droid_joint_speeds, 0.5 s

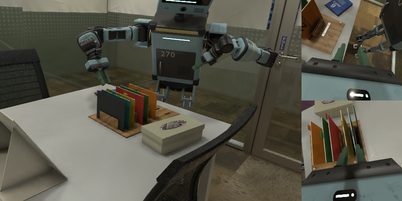R joints 113 48 -90 72 -63 58 -44, 662 -262 198, 29 57 -77, 86 -50 -5, 25. L joints 94 64 -59 128 -59 73 -49, 349 155 262, -23 -67 -71, -94 33 -1, 39. Torso joints 406. Base. Camera 1844 225 576, -92 -20 -34, -23 97 7

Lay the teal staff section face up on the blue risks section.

[0.01, -0.06, 0.00, -0.04, -0.04, -0.01, -0.03, 0.77, 0.00, 0.00, 0.00, 0.00, 0.00, 0.00, 0.00, 0.65, 0.000, 0.000, 0.000, 0.000]
